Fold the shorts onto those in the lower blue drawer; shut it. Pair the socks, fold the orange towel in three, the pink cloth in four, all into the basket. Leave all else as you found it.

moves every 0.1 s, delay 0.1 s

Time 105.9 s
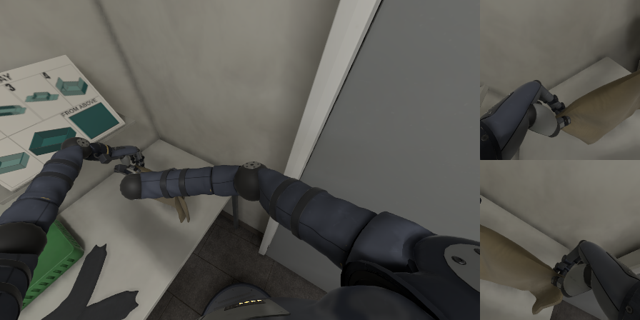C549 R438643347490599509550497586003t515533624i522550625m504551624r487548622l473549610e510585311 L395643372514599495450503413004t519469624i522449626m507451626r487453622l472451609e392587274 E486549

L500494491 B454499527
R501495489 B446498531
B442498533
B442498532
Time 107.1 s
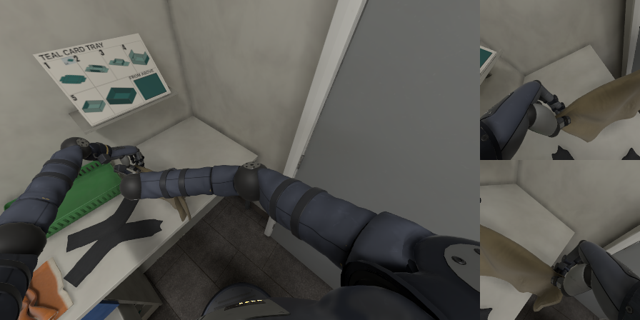C549 R438643347490599510550497586003t516533624i522550626m504550624r487548622l473549610e511585311 L395642372514599496450503413004t519469624i522449626m507451626r487453622l472451609e392587276 E486549

B452500500
B446500501
B444500501
L503495491 B448500501
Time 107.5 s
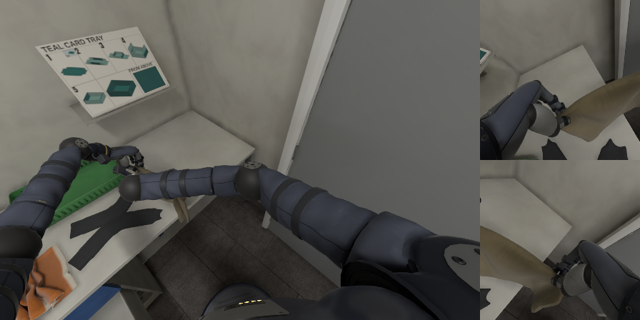C549 R438642345490599510550497586003t516533624i522550626m504550624r487548622l473549610e511586312 L396642370514599496450503414004t519469624i522449626m507451626r487453622l472451609e390588273 E486549

B457500500
B469500500
B484500500
B495500497
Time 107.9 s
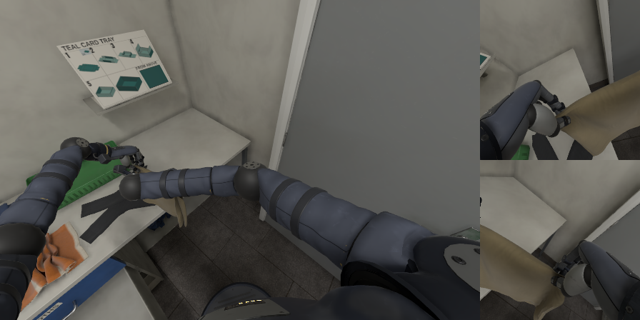C548 R437642348489599510550496586003t516533624i522550626m504550624r487548622l473549610e509586316 L395641373514599496450504413004t519469624i522449626m507451626r487453622l472451609e390588280 E486549

R499502504 B494500489
B485500479
B475501469
R506495491 L506493491 B467501459
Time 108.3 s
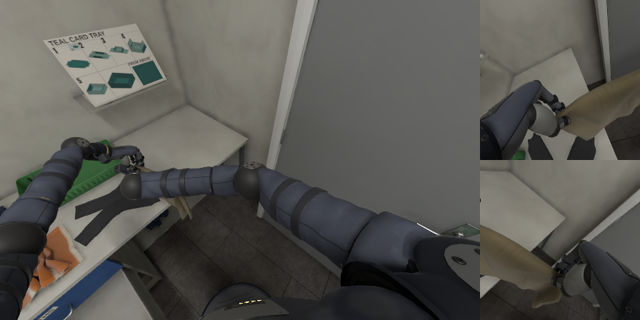C549 R438643346490599509551497586003t516533624i522550626m504550624r487548622l473549610e512586311 L396643371514599495450503413004t519469624i522449626m507451626r487453622l472451609e393588274 E486549

R506496492 L506494492 B460502450
L504496495 B455502443
R501499500 B450503437
R499501503 B446503431
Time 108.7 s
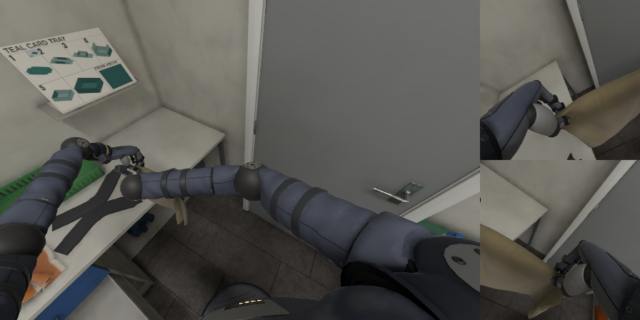C548 R437642348489599510550497586003t516533624i522550626m504550624r487548622l473549610e512586313 L395641373514599496450504413004t519469624i522449626m507451626r487453622l472451609e393587280 E486549

L499502503 B442504427
B440504424
L503496497 B439504423
B439504423
